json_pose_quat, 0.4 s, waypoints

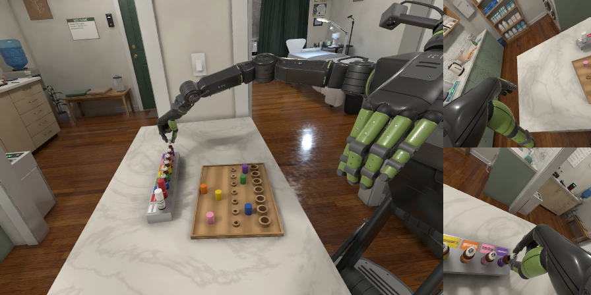R 620 -569 108, 3 -2 -100, 78 -63 4, 3, tips 15 33 124, 16 59 126, 6 44 65, -10 42 58, -22 42 52. L 448 128 335, 0 0 -100, -100 0 0, 96, tips 15 12 123, 21 -106 124, 4 -106 125, -13 -107 122, -28 -104 102. Base. Camera 746 290 511, -33 -81 -48, -91 41 -6
{"right": {"position": [0.620, -0.569, 0.108], "rotation": [0.015, 0.903, 0.430, 0.010], "gripper": 0.003, "thumb": [0.015, 0.033, 0.124], "index": [0.016, 0.059, 0.126], "middle": [0.006, 0.044, 0.065], "ring": [-0.010, 0.042, 0.058], "little": [-0.022, 0.042, 0.052]}, "left": {"position": [0.448, 0.128, 0.335], "rotation": [0.001, 0.707, -0.707, -0.002], "gripper": 0.096, "thumb": [0.015, 0.012, 0.123], "index": [0.021, -0.106, 0.124], "middle": [0.004, -0.106, 0.125], "ring": [-0.013, -0.107, 0.122], "little": [-0.028, -0.104, 0.102]}, "base": [0.000, 0.000, 0.000]}

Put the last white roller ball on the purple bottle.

{"right": {"position": [0.622, -0.570, 0.107], "rotation": [0.017, 0.903, 0.429, 0.011], "gripper": 0.000, "thumb": [0.015, 0.040, 0.122], "index": [0.017, 0.052, 0.123], "ring": [-0.010, 0.041, 0.058], "little": [-0.021, 0.042, 0.052]}}
